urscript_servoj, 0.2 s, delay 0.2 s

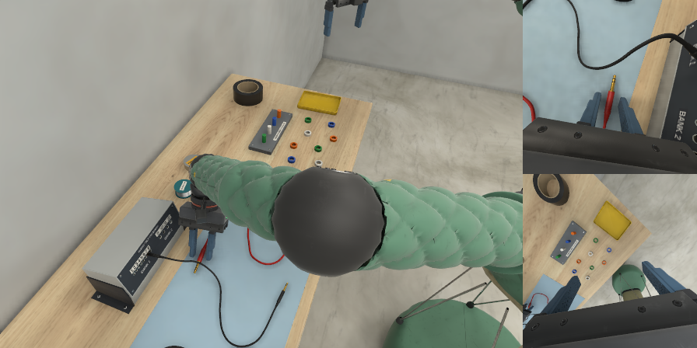R joints 117 12 -94 77 -65 97 -114, 794 127 339, 0 0 -100, 0 -100 0, 110. L joints -11 121 -19 108 97 -79 151, 503 764 16, -36 35 -87, 70 72 0, 32. Torso joints 534. Camera -4 910 795, 60 -38 -70, -52 -85 1
servoj([2.0428, 0.2021, -1.6403, 1.3371, -1.1314, 1.6972, -1.9935]) # right
rq_move(0) # right
servoj([-0.1955, 2.1111, -0.3273, 1.8936, 1.6902, -1.3796, 2.6441]) # left
rq_move(181) # left
set_torso([0.534])

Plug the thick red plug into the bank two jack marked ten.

servoj([-0.1955, 2.1106, -0.3279, 1.8922, 1.6911, -1.3805, 2.6422]) # left
rq_move(255) # left
